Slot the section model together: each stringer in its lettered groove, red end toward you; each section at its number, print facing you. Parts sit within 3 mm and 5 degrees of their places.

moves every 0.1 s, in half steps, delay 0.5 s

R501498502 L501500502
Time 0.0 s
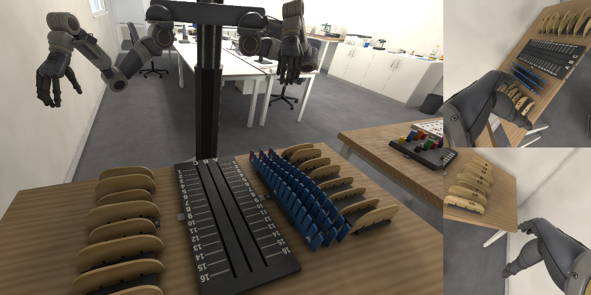C535 R372572414500600500494500400096t515488623i521606624m504606625r487607622l472604602e377579490 L559551446500600500506500600096t515512623i521394624m504394625r487393622l472396602e607547515

hold
Li501500500r500511501l500502501
Li502500500m501500500r500542494l502524507
Lm502500500r502564467l506554496
Li502500500r503552448l507562468
L499498503r502525453l504539454
Lr501504475l502513465
Ll501500485
Lr500500498l501500497
Lr500500498l501500498
Ri501500500r500489501l500498501 Ll500500498
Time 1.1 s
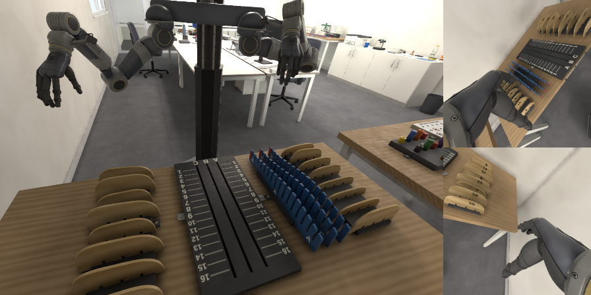C535 R372572414500600500494500400096t515488623i521606624m504606625r487607622l472604602e377578490 L560551446500600500506500600096t515512623i523394624m506394625r489456592l477449599e607547515

Ri502500500m501500500r500458494l502476507
Rm502500500r502436467l506446496 Ll500500498
Rm502500500r503448447l507438468
Ri501500500r502477454l504461454
Rr501496475l502488462
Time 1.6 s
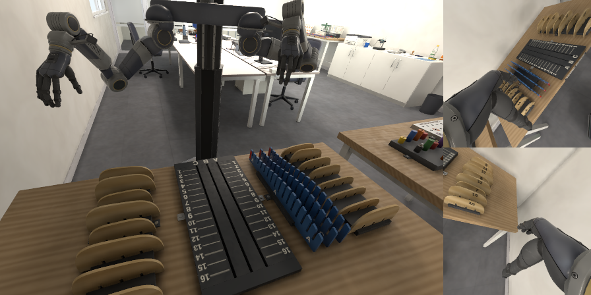C535 R372572414500600500494500400096t515488623i521606624m504606625r487606622l472604602e377578490 L559551446500600500506500600096t515512623i524395624m506394625r490460567l479461563e607547514

Rr500500493
Rr500500498l501500495
R499496503r500500498l500500498 L501494504
R499484503e500484500 L501484504e500484500
R501468502l500500499e500468500 L501468502e500468500
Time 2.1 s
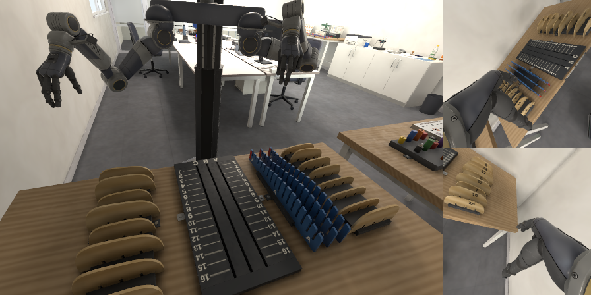C535 R372572414500600500494500400096t515488623i523605624m506606625r490541571l478538570e377578490 L559551446500600500506500600096t515512623i524395624m506394625r490460566l479461560e607547514

R501454502e499458498 L499456503e501458497
R499450504e499454496 L499450503e500452494
R499448503e499452496 L501448502e501452496
R501452502e499454498 L501452502e501454497
R501458502e500460500 L501460502e500460500
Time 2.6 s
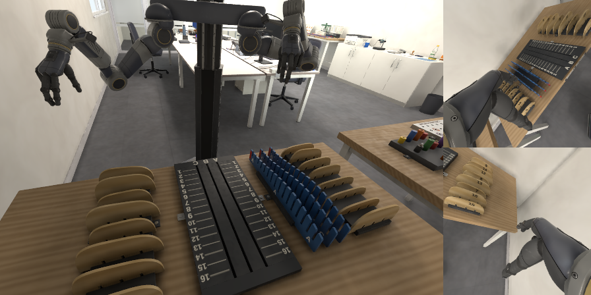C535 R372569414500600500494500400096t515488623i524605624m506606625r490540566l478539560e376577490 L560548446500600500506500600096t515512623i524395624m506394625r490460566l479462560e607546515

R501462502e500462500 L501462502e500462500
R501462502e500462500 L499462503e499462498
R499460503e500462500 L499460503e499462498
R499464503e503464501 L501464502e500464500
R501474502e506470505 L501474502e497472505
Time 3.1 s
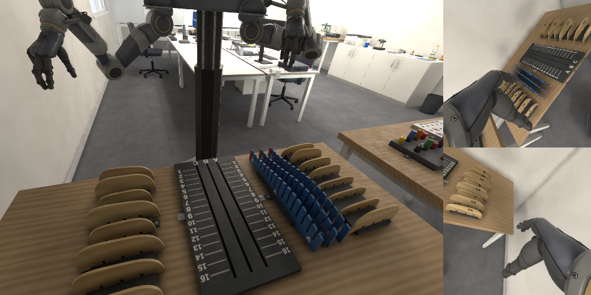C535 R372556414500600500494500400096t515488623i524605624m506606625r490540566l478539560e376564489 L559535446500600500506500600096t515512623i524395624m506394625r490460566l479462560e607533514

R501488502
hold
hold
L501496502
hold
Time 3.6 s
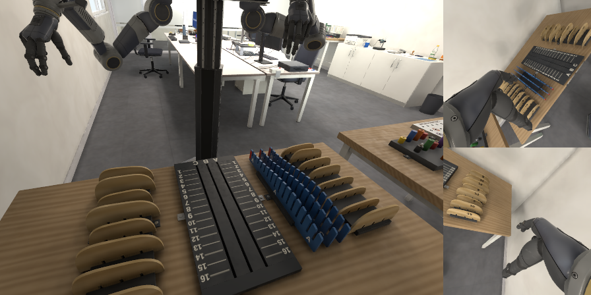C535 R372546414500600500494500400096t515488623i524605624m506606625r490540566l478539560e376554489 L560525446500600500506500600096t515512623i524395624m506394625r490460566l479462560e607522514

hold
L500496500
L500492494497504499500
L503484482493510498500e499512477
L506478471491514499500e494516460
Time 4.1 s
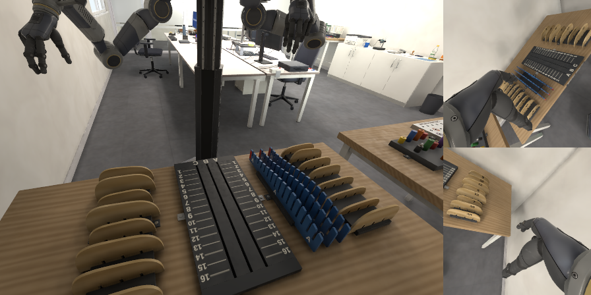C535 R372545414500600500494500400096t515488623i524605624m506606625r490540566l478539560e377552490 L560525446500600500506500600096t515512623i524395624m506394625r490460566l479462560e607521515

L506472460489518497500e492520448
L506470452486522496500e486522437
L505468444486526496500e485524433
L505470437487528498500e477526426
L504474432487530498500e468532418
L500484427486532496500e458534415
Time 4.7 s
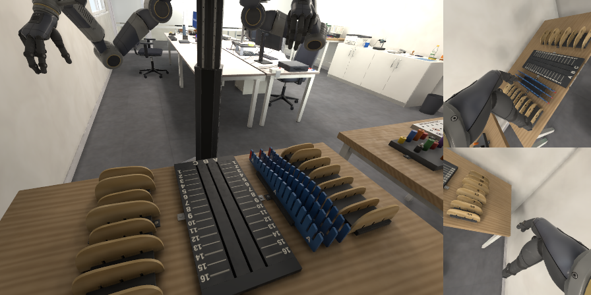C535 R372545414500600500494500400096t515488623i524605624m506606625r490540566l478539560e377552490 L560521442501600496512504599096t515512623i524395624m506394625r490460566l479462560e607522510

L497498423488534495500e451534417
L490512421491536497500e438540417
L481528420495538497500e431538421
L468546420497540497500e423536428
L458564425499542498500e416536434
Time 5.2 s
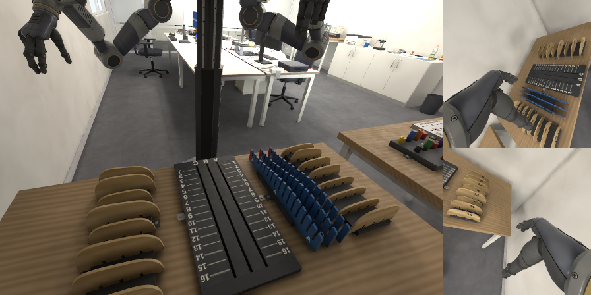C535 R372545414500600500494500400096t515488623i524605624m506606625r490540566l478539560e377552490 L562514424501599484537515592096t515512623i524395624m506394625r490460566l479462560e601529490

L444580434501544497500e411538444
L432592444503544497500e410534455
L422600458505546496500e413530464
L416604472508546498500e416528472
L412604486508546498500e419526482
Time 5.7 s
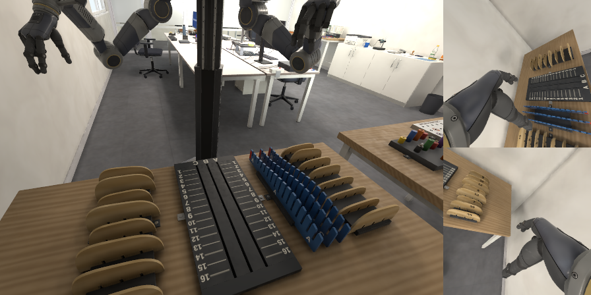C535 R372545414500600500494500400096t515488623i524605624m506606625r490540566l478539560e377552490 L557519401496598478567519572096t515512623i524395624m506394625r490460566l479462560e584539468

L413600498506544498500e426522490
L419592509506540500500e436520495
L428582517506536500500e445518498
L439568519504530501500e454514502
L452554519503524503500e463510503
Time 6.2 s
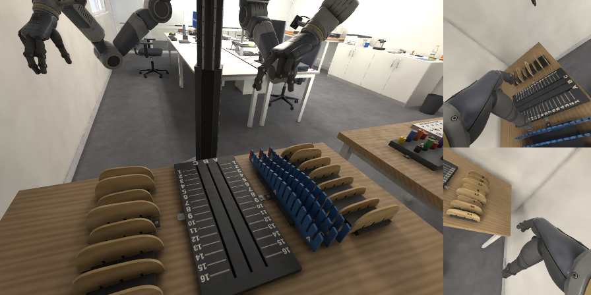C535 R372545414500600500494500400096t515488623i524605624m506606625r490540566l478539560e377552490 L537546387489599487592515538096t515512623i524395624m506394625r490460566l479462560e560548457

L466538517503518501500e475504501
L481522512502510499500e485502500
L494508506
hold
hold
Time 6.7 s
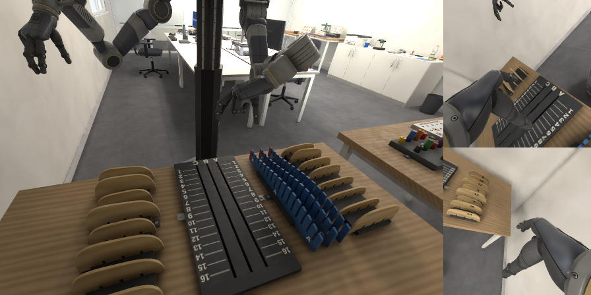C535 R372545414500600500494500400096t515488623i524605624m506606625r490540566l478539560e377552490 L516570389487599498599513503096t515512623i524395624m506394625r490460566l479462560e543554456

hold
hold
hold
L503496503
hold
hold
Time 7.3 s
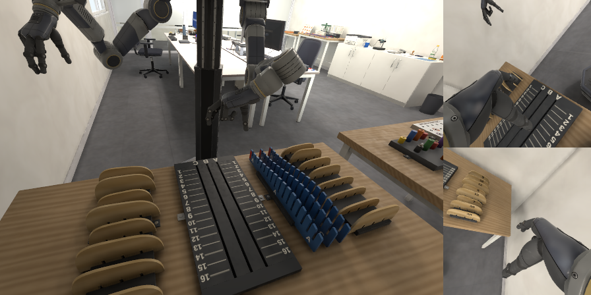C535 R372545414500600500494500400096t515488623i524605624m506606625r490540566l478539560e377552490 L510576392487599501599513494096t515512623i524395624m506394625r490460566l479462560e539555457

hold
R503498503
R510500499500498500500
R523502493500492500500
R540504487497486499500e517508482
R559506481497480499500e530514474
R575508478497474499500e537514470
R591512477497470499500e543516470
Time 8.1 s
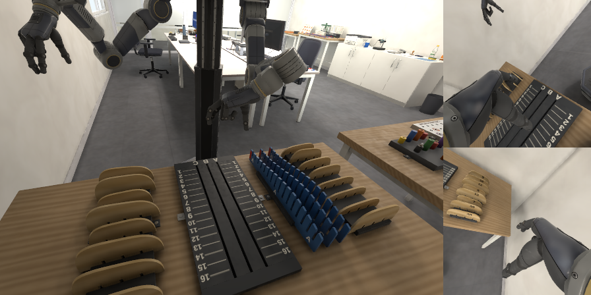C535 R372545414500600500494500400096t515488623i524605624m506606625r490540566l478539560e377552490 L511576392487599501599513494096t515512623i524395624m506394625r490460566l479462560e539555457

R607514479497466497500e552520467
R620516481495460497500e561522466
R630518488495458497500e566524471
R637522497497456497500e572524475
R645524507497452497500e576526482
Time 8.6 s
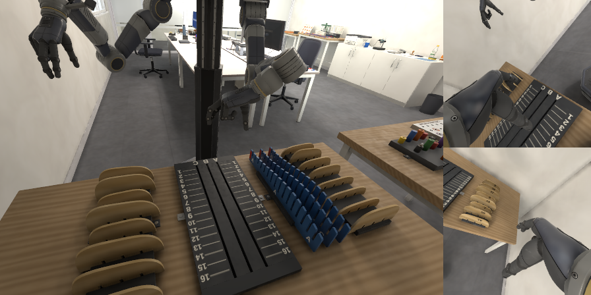C535 R385547410501600499510499400096t515488623i524605624m506606625r490540566l478539560e382555485 L511576392487599501599513494096t515512623i524395624m506394625r490460566l479462560e539555457

R646524517494450495500e579526490
R645526528494452495500e579526498
R640528540497452497500e577524505
R633526550497452497500e573522513
R625526557496454495500e567522521
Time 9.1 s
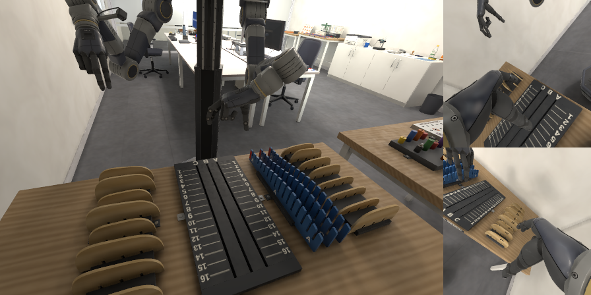C535 R418552405504600497546495411096t515488623i524605624m506606625r490540566l478539560e399561477 L511576392487599501599513494096t515512623i524395624m506394625r490460566l479462560e539555457

R614528563497456497500e560520525
R601526567497460497500e553518527
R586524567499464496500e545516530
R575524564499466496500e538514528
R560520559497470499500e529510526
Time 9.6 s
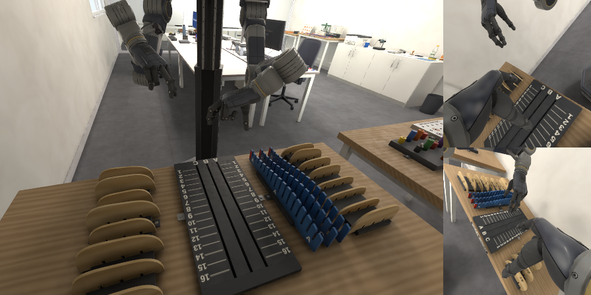C535 R458560413509600496581491442096t515488623i524605624m506606625r490540566l478539560e421568477 L511576392487599501599513494096t515512623i524395624m506394625r490460566l479462560e539555457

R548516552497476499500e522508524
R537514545499480498500e517506520
R527510533499484498500e513504515
R515506522499490498500e509502508
R506502513
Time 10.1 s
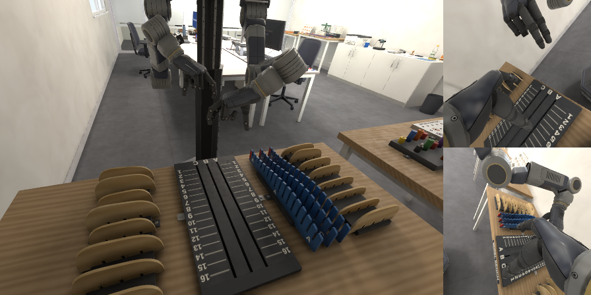C535 R485567430513599498596487476096t515488623i524605624m506606625r490540566l478539560e435573486 L511576392487599501599513494096t515512623i524395624m506394625r490460566l479462560e539555457

hold
hold
hold
hold
hold
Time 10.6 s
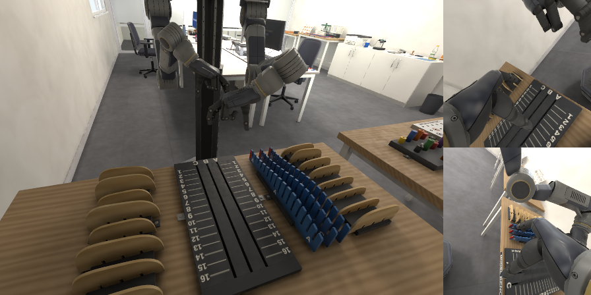C535 R495571441514599499599486494096t515488623i524605624m506606625r490540566l478539560e439575491 L511576392486599501599514494096t515512623i524395624m506394625r490460566l479462560e539555457

hold
R497498505
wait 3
B502500502
B508499507
B516497516
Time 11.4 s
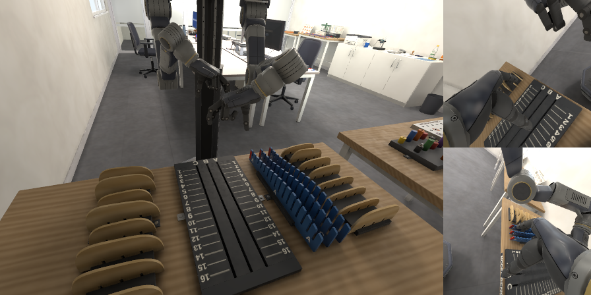C535 R495571441514599499599486494096t515488623i524605624m506606625r490540566l478539560e439575491 L511576392486599501599514494096t515512623i524395624m506394625r490460566l479462560e539555457

B526495525
R498502494 B534494532
B541493538
B546493544
B549493547
B551492549
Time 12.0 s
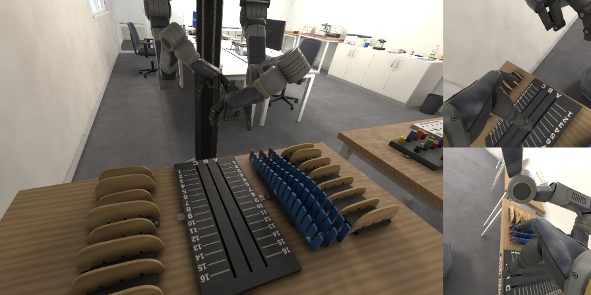C535 R497570439514599499599486496096t515488623i524605624m506606625r490540566l478539560e439575487 L514575390486599500599514497096t515512623i524395624m506394625r490460566l479462560e540555454

B551492549
B549493547
B546493543
R499498504 B541493539
B534494533
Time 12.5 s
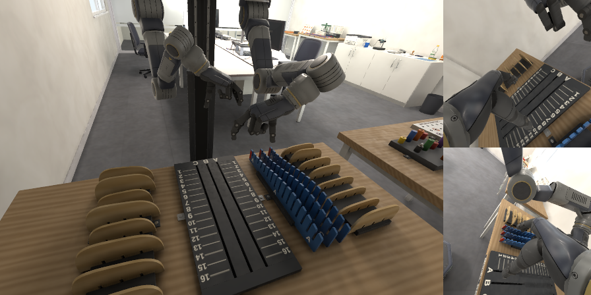C535 R507571418514599502598486511096t515488623i524605624m506606625r490540566l478539560e443575458 L531576372487599499598513512096t515512623i524395624m506394625r490460566l479462560e548555441

B526496525
B518497517
B508498508
hold
hold
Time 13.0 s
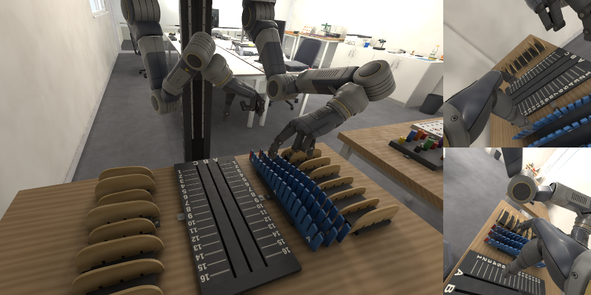C535 R523571398514599504595486528096t515488623i524605624m506606625r490540566l478539560e453575426 L555576357487599496595514529096t515512623i524395624m506394625r490460566l479462560e559555428

hold
hold
hold
hold
hold
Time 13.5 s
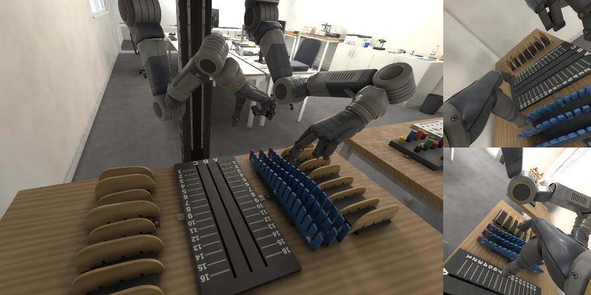C535 R528571393513599505593486533096t515488623i524605624m506606625r490540566l478539560e457575417 L563576354487599496593514534096t515512623i524395624m506394625r490460566l479462560e563556425

hold
hold
R501504504t500502501i500497501m500498500 L498502501t500498501i500503501m500502500
R506512506t500510501i500487501m500490500 L497508499t500490501i500513501m500510500
R511524513t500511501i500485501m500488500 L496516499t500489501i500515501m500512500
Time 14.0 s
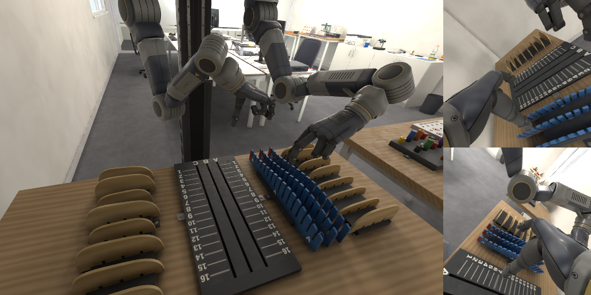C535 R528571393513599505593486533096t515488623i524605624m506606625r490540566l478539560e457575417 L563576354487599496593514534096t515512623i524395624m506394625r490460566l479462560e563555424

R516534518t500513501i500488500m500488500 L494526502t500487501i500512500m500512500
R520542523t500512500i500490500m500488500 L492534500500502500500t500488500i500510500m500512500
R523546526500502500500t500512500i500489500m500488500 L491540499t500487500i500511500m500512500
R525548526t500512500i500489500m500488500 L493542498t500488500i500511500m500512500
R525548526t500512500i500489500m500488500 L495540497t500488500i500511500m500512500
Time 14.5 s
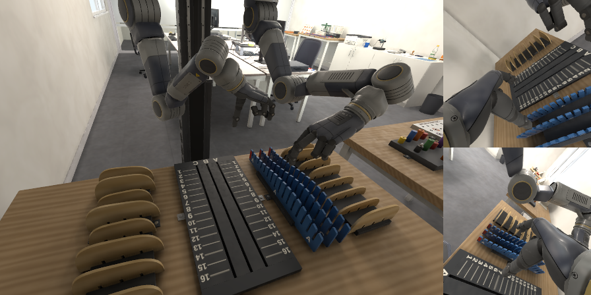C535 R529572394513599505593486533096t515491624i524601626m506603625r490540566l478539560e457576417 L562577354487599495593514534096t515509624i524399626m506397625r490460566l479462560e563555424

R522546524t500511500i500488500m500488500 L493536498500502500500t500490500i500512500m500512500
R520542523t500509500i500487500m500488500 L494530500t500491500i500513500m500512500
R516532518t500509500i500494500m500488500 L496524499t500491500i500506500m500512500
R513524515t500509500i500495500m500495500 L496518499t500490500i500505500m500505500
R509516510t500504500m500496500 L496512501t500496500m500504500
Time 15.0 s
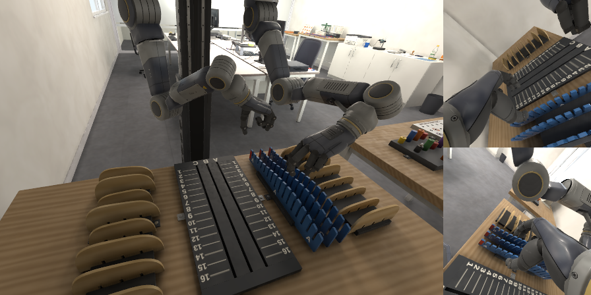C535 R535584399513599505594486532057t515510624i524581626m506583625r490540566l478539560e453578423 L561587353487599496593514533056t515489624i524419626m506417625r490460566l479462560e561558426

R504510507t500504500 L496506501t500496500
R499504504t500503499i500497499m500496499 Lt500497499i500503499m500504499r500499500l500499499
Rt500502500i500499500m500499500 Lt500498500i500501500m500501500
L499498503
hold
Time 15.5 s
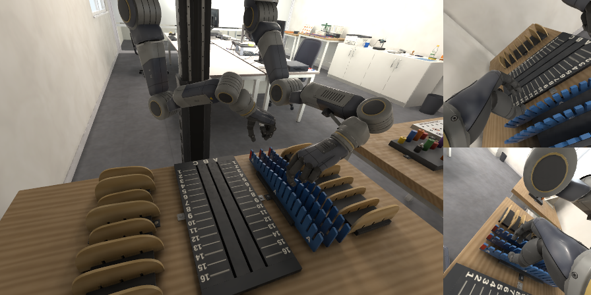C535 R541594405513599505594486532027t515525625i524567626m506566625r490540566l478539560e451579426 L560595352487599496594514532026t515475625i524433626m506434625r490460566l479462560e561558427

hold
hold
L496500501
hold
L496498501
hold
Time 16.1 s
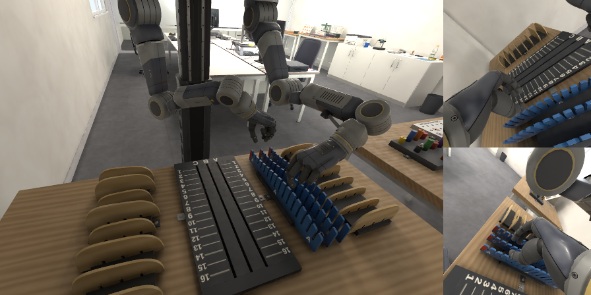C535 R542596405513599505594486532020t515529625i524564626m506564625r490540566l478539560e451579427 L560596352487599496594514532020t515471625i524436626m506436625r490460566l478461559e560559427

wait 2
R501520502t500503499i500498499m500499499 L501510504t500497499i500503499m500501499
R503542503t500508498i499495499m500496499r500500499l501500499 L506524505t500491498i499505499m500504499r500500499l501500499
R505564503t500503499i500498499m500499499r500501500l501500500 L510538505t500497499i500502499m500501499r500501500l501500500
R507574502t500507498i500496499m500497499r500501499l500500499 L510544505497498499500t500493498i499503499m500503499r500500499l500500499
R503570503498498501500t501511497i499495498m500495498r500500497l500500497 L506546505t500503501i500499501m500500501r500500501l500500501
R499560503t501513496i499493498m500493498r500500497l501500497 L501542504t500498500i500501500m500501500r500499500l500501500
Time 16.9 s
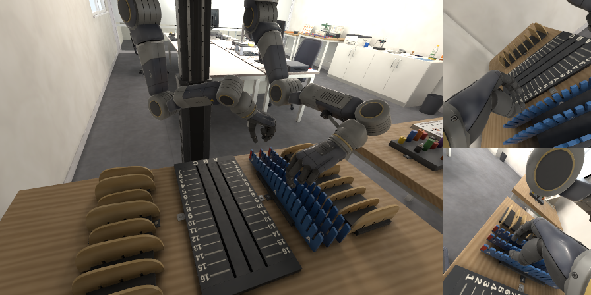C535 R542596405513599505594486532020t515529625i524564626m506564625r490540566l478539560e451579427 L560596352487599496594514532020t515471625i524436626m506436625r490460566l478461559e560559427

R499546503r500500497 L497532503500500500500t501493498i500504499m500504499r500499498l500500498
R498532501t499493503i501504502m500503502r500500503l500500502 L496522501t500502501i500499500m501500500r500500501l501500500
R499528503t498485505i501506502m500506503r500500502l500500502 Lt500502501l500500501
R499528503501500502500t498483506i501506502m500507503r500500502 L497504499t500503501r500500502
Rt497480506m500503501r500500501l500500501
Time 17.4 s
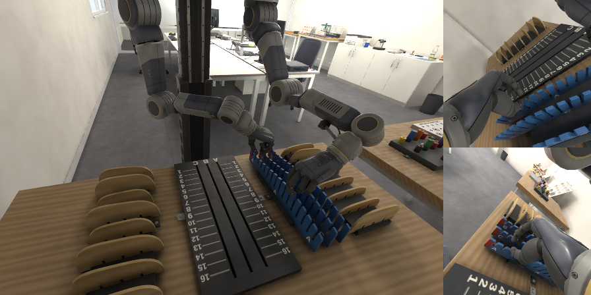C535 R543613406513599505593487533007t515538622i523559624m506560624r490541565l479539558e448580429 L562606353487599495593514533009t515464623i523440625m506439624r490460565l479461559e561560428

Rt499494501l500500501
Rt500501500i500499500m500499500 Lt500499500
Rt500504499i500499500 Lr500501500
L495496506
R497496503t500502500
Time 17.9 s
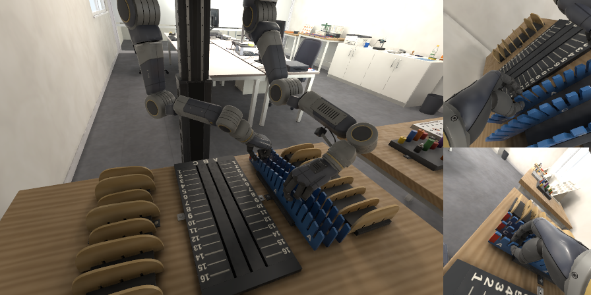C535 R543620406513599505593486533012t516535624i524561625m506561625r490540565l479539558e447580429 L562612353487599495594514533014t515468625i523439625m507439625r490460566l479461560e561559428

L497498503
hold
hold
Rt500503500i500497500m500497500 Lt500497499i500502500m500502500
Rt500506500i500495500m500495500 L499498503497500499500t500494499i500504500m500504500
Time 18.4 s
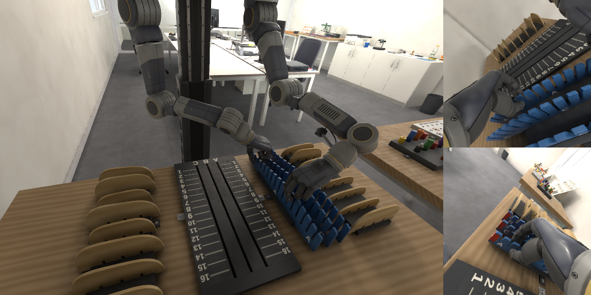C535 R543620406513599505593486533015t515531624i524561625m506562625r490540566l479539559e447580430 L562612353487599495594514533014t515468625i523439625m507439625r490460566l478461560e561560428

Ri500494500m500495500 Lt500495500i500504500
Rt500506500i500494500m500494500 Li500505500m500504500
Rt500506500i500494500m500495500 Lt500497500i500505500m500504500
Rt500501499i500499499 Lt500496500i500505500m499505500
Rt501508497i499496498m500497498 Lt500497499i500501499m499501499
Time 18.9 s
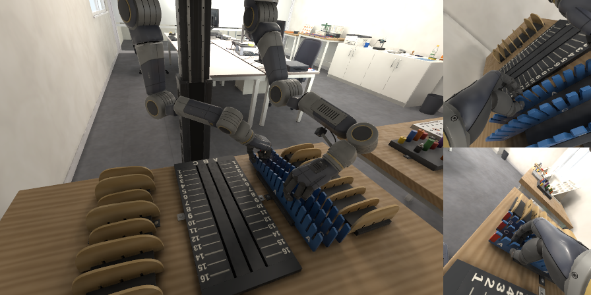C535 R543620406513599505593486533014t515532625i524561626m506561626r490540566l479539559e447580430 L562612353487599495593514533013t515467624i523439625m507439625r490460566l478461560e561560428

R499498503t502515494i498493497m500495496r500500497l500500498 L496496501t501491497i499503498m499503498r500499498l501500498
R499484503t502520492i498491496m500493495l501500497 L496484501t502484494i499506497m500505497r500500497
R494468500r500500497 L492468500503500501500t502483493i498508497m500507496l501500497
R471456494t502518493r500500497l501501497 L471456494i498509497m500508496r500500497l501500497
R445454486i497491497r500500497 L445452486r500500497
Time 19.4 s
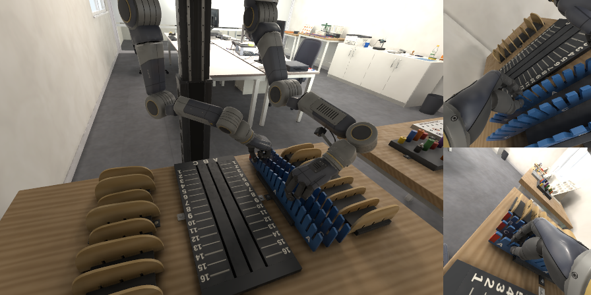C535 R543620406513599505593486533003t515537626i525555626m506555627r490540566l479539559e447580430 L562611353488599494594514533003t515463625i524445626m507444626r490460566l478461560e560560429

R424468478m499492496l500500498 L424466478t501485494r500500497l501500497
R412486473r500500497l500500498 L412484473r500500497
R409496470 L409496472
R411502471r500501497l500501498 L411500471r500499497l500499498
R421508475 L419506475
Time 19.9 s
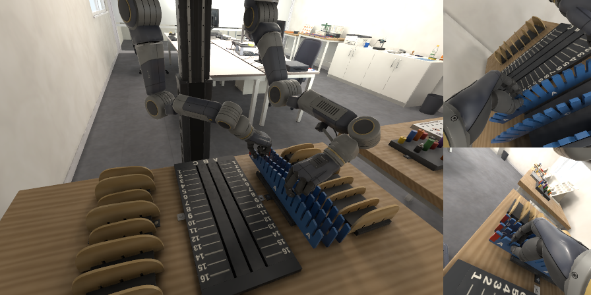C535 R541614405513599504593486533001t515539624i525555625m507555625r490540562l479539556e446581430 L559606352487599495593514533001t515461624i523445625m507444625r490460563l479461557e559561428

R433512479 L433512481
R456516487r499501499l500501499 L457516489r499499498l500499499
R482516495 L480516496
R494510500
Rr500502499l500501499 Lr500498499l500499499
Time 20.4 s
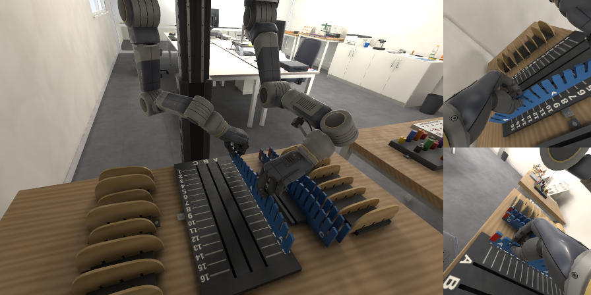C535 R518610398514599504593486533001t515539624i523555626m507555625r490540558l479540553e437582438 L536602345487599496594513533001t515461624i523445625m507445625r491460559l480461553e550561426

hold
hold
hold
hold
R503500501 L501500502
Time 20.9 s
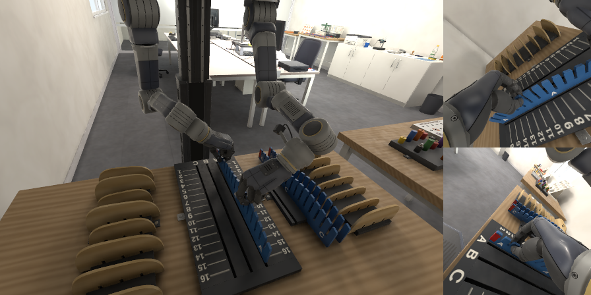C535 R508614394513599505593486533001t515539624i523555626m507555625r490541557l478541552e435582441 L526605342487599496594513533001t515461624i523445625m507445625r490459557l479459552e546561424

R504502499 L502502499
L502500499
hold
hold
R501504502496500501500 L501500504496500501500
R501510502 L501504504
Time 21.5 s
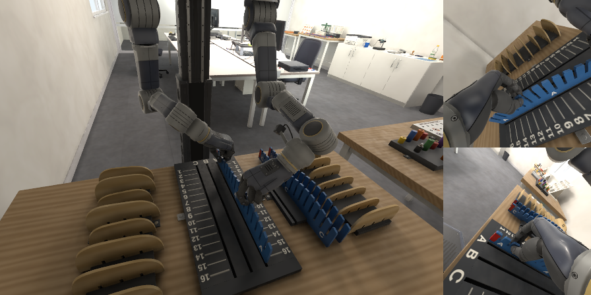C535 R508614394513599505593486533001t515539624i523555626m507555625r490543556l478542551e435582441 L526606341487599495593514533001t515461624i523445625m507445625r490457556l478458551e546561424

R499510503496498501500 L501506504498498501500
R499508503 L499506504
R499510503500500500500 L499508503498500501500
R498512501 L499512503
R498512501 L500514500501500502500
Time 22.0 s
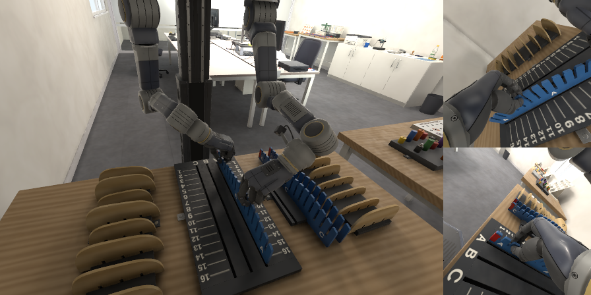C535 R508615394513599503593487533001t515539624i523555626m507555625r490543556l478542551e435582441 L527606341487599494593515533001t515461624i523445625m507445625r490457556l478458551e546561424

R500514500503500501500 L500514500503500501500
L501510502
hold
hold
L499500503
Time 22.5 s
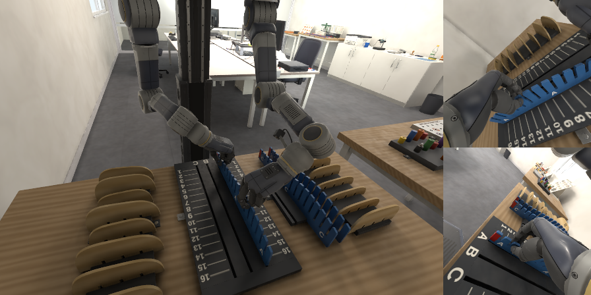C535 R508618394512599503593487534001t515539624i523555626m507555625r490543556l478542551e435582441 L527609341486599493593515533001t515461624i523445625m507445625r490457556l478458551e546562425

Rt501513496i499493498m499494498 Lt501488496i499506498m499506498
Rt500504499i500498499m500498499 Lt500496499i500502499m500502499
Rt500499500i500501500m500501500 Lt500501500i500499500m500499500
Rt500498500i500502500m500502500 Lt500502500i500498500m500498500
R499498503t500497500i500504500m500504500 L501498502t500503500i500497500m500496500
R499484503t500497500i499505500m500504500 L501484502t500503500i500496500m500496500
R503468503t500496500i500505500m500504500r500498504l501498503 L503466503
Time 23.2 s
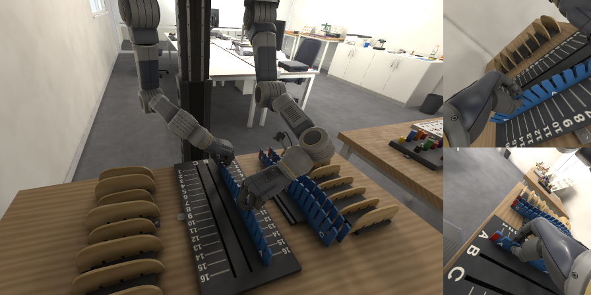C535 R508619394512599504593488534001t515539624i524555626m507555625r490543556l478542551e435582441 L527611341486599494593515533001t515461624i523445625m507445625r490457556l478458551e547561424

R521452508r500499503l501497504 L520450510t500502500i500497500r500500503l500502504
R543444518r500498507l500498504 L543446518t500502500r500501504l500501503
R567462525r500500504 L567464525502500499500m499499500r500502507l501502506
R583486530r500500504l500500502 L583486530r500501504l500501504
R588498533r500500502 L589496531r499499503l500500503
